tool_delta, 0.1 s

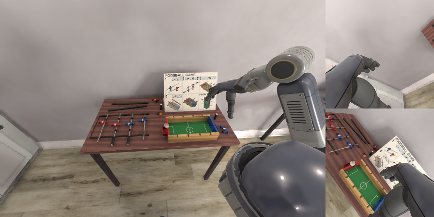R 224 318 368, 0 100 0, -45 0 89, 96, tips 15 -12 123, 21 106 124, 4 106 125, -13 107 122, -28 104 102. L -563 353 218, -41 87 28, 20 38 -90, 96, tips 15 12 123, 21 -106 124, 4 -106 125, -13 -107 122, -28 -104 102. Base. Head -27 42. Camera 717, 0 67 74, 100 0 0

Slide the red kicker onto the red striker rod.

R500500500500500500500 L508542526489505507500t500500500i500500500m500500500
